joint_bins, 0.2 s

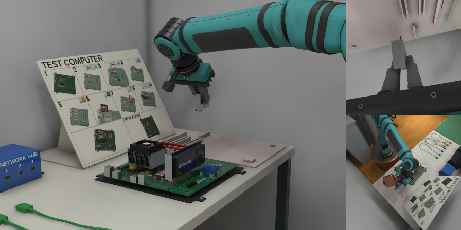R joints -12 17 80 -40 73 81, 884 33 143, 32 -56 -77, 87 49 0, 13. Camera -272 720 388, 87 -45 -22, -46 -89 -1

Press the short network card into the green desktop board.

119 117 139 127 134 135 1
